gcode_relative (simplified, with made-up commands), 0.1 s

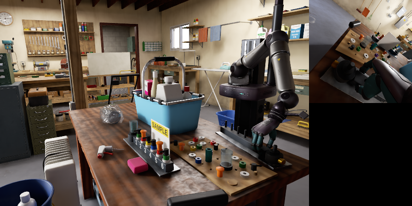R 497 411 30, 2 1 -100, 93 -36 1, 29, tips 11 25 123, 21 69 125, 9 69 125, -10 43 56, -22 42 51. Base. Camera 1339 804 435, -57 -79 -22, -81 59 -3

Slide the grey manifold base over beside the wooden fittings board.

G91 G1 X0.0 Y0.0 Z0.0 A0.0 B0.0 C0.0 S31.8
M100 (thumb) 0.4 -2.5 0.2
M100 (index) 0.0 2.1 0.2
M100 (middle) 0.2 2.1 0.1
